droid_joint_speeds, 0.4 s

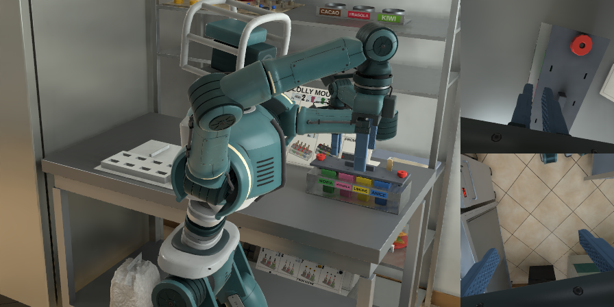R joints -16 141 43 82 -41 108 -153, 387 -294 492, 0 0 -100, 0 100 0, 110. L joints 92 7 86 119 87 92 44, 196 543 171, 0 1 -100, 17 99 1, 14. Torso joints 420. Base. Camera 520 -1452 930, -30 88 -36, 94 33 2

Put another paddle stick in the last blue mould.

[0.00, 0.00, 0.00, 0.00, 0.00, 0.00, 0.00, 0.00, 0.04, 0.39, -0.04, 0.51, -0.05, -0.05, -0.91, 0.87, 0.000, 0.000, 0.000, 0.000]
